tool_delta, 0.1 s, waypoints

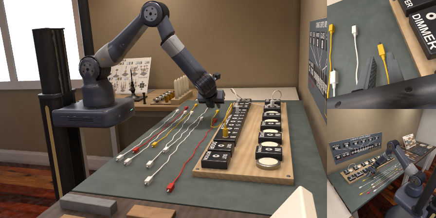R 215 319 1378, 29 59 75, 93 0 -36, 21. Base. Camera 1187, -2 22 97, 100 7 0

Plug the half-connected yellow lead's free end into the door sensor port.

R502500508501500500500 B501501500
